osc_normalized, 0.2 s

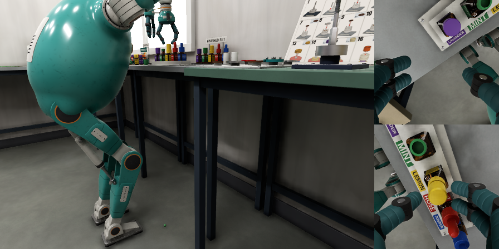R 399 2 987, 5 1 -100, 95 -32 4, 34, tips 0 -26 145, 12 25 147, -12 25 147. L 380 170 1037, 0 0 -100, -64 -77 0, 60, tips 0 40 146, 12 -37 147, -12 -38 147. Base. Camera -270 -1100 883, 56 78 -28, 81 -58 -2

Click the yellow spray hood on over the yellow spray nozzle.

[0.084, -0.038, 0.061, -0.011, 0.043, 0.000, 0.46, 0.000, 0.000, 0.000, 0.000, 0.000, 0.000, 0.000, 0.000, 0.000, 0.000, 0.000, 0.000, 0.000, 0.000, 0.000, 0.04, 0.000, 0.000, 0.000, 0.000, 0.000, 0.000, 0.000, 0.000, 0.000, 0.000, 0.000, 0.000]
